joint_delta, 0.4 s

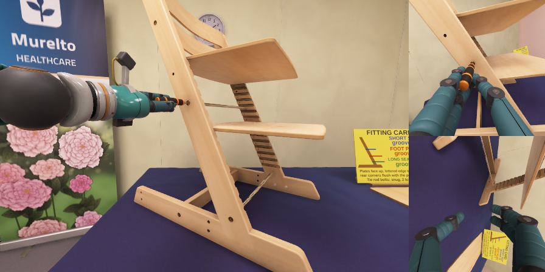R joints 0 91 -13 119 35 -17 51, 485 -388 222, 83 25 -49, 47 15 87, 46, tips 0 -32 145, 12 31 147, -12 32 146. L joints 68 69 -66 119 161 39 -1, 595 129 386, 90 -44 2, -43 -88 -23, 0, tips 0 -3 150, 12 -30 158, -12 -8 155. Torso joints 484. Base. Head 5 7. Camera 200 9 362, 99 9 -13, 9 -100 0

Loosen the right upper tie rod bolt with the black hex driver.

R502500497498501501499501t500500500i500500500m500500500 L488491525494517488547500t500464472i500559479m500512496 B500500500 E500500
